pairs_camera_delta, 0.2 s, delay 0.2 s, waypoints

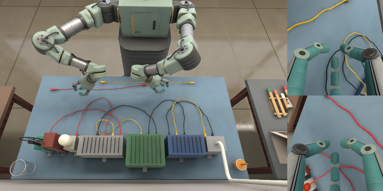R -401 -33 1029, -68 40 61, 72 21 66, 24, tips 0 -20 147, 17 10 147, -17 10 146. L 131 -55 1045, 67 29 68, 74 -32 -59, 23, tips 0 19 147, 17 -10 146, -17 -10 146. Base. Camera 1007, 1 -44 -90

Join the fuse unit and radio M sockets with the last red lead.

R: position x=-8 y=-1 z=+4 rotation rx=+0.0 ry=+0.5 rz=-0.6 grip=+1 thumb thumb_x=+0 thumb_y=-1 thumb_z=-1 index index_x=+1 index_y=+0 index_z=+0 middle middle_x=+0 middle_y=+0 middle_z=+0 | L: position x=-8 y=-3 z=-1 rotation rx=-0.6 ry=+0.5 rz=+0.0 grip=+1 thumb thumb_x=+0 thumb_y=+0 thumb_z=+0 index index_x=+0 index_y=+1 index_z=+0 middle middle_x=+0 middle_y=+1 middle_z=+0 | base forward=-27 left=-88 turn_left=+0.0
